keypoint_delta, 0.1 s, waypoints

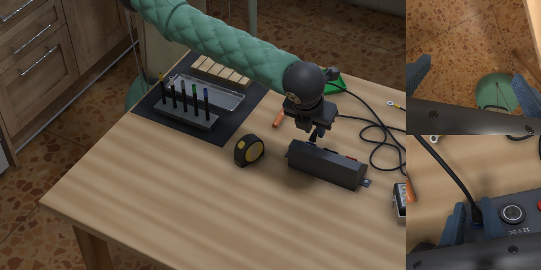R 187 1081 1114, 19 94 30, 85 0 -53, 22. L 516 902 1478, 0 100 0, -95 0 -32, 110. Camera 1154, -5 70 72, 100 7 0

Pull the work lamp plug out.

R496511493500501498500501498 L500500500
